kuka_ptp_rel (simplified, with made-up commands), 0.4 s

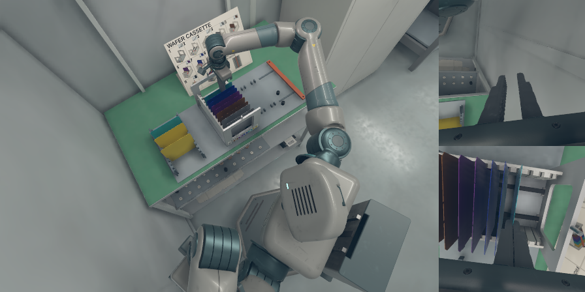R joints 104 57 -95 103 -81 94 -19, 585 -358 1033, 1 1 -100, 91 -42 0, 0. L joints 12 141 52 136 -36 95 -123, 246 286 1304, 24 37 -90, 6 92 39, 20. Torso joints 686. Base. Camera 147 148 1948, 29 -25 -92, -83 -54 -12

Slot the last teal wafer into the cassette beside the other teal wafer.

R: PTP_REL {A1 0.12, A2 0.17, A3 0.05, A4 0.36, A5 0.02, A6 0.04, A7 0.20}
R: GRIP(12.0)
L: PTP_REL {A1 0.30, A2 -0.08, A3 0.11, A4 0.08, A5 0.23, A6 0.12, A7 0.04}
